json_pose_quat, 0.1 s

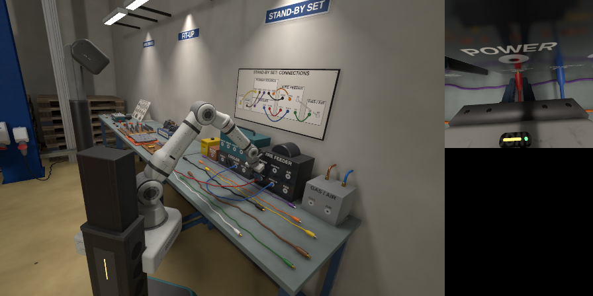R 529 -453 63, 36 -28 -89, -60 -80 1, 14. Base. Camera -637 -457 616, 93 19 -31, 23 -97 7
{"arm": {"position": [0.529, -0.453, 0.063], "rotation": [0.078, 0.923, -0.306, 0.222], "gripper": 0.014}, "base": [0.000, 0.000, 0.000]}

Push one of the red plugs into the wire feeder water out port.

{"arm": {"position": [0.540, -0.462, 0.062], "rotation": [0.082, 0.920, -0.305, 0.231], "gripper": 0.000}}
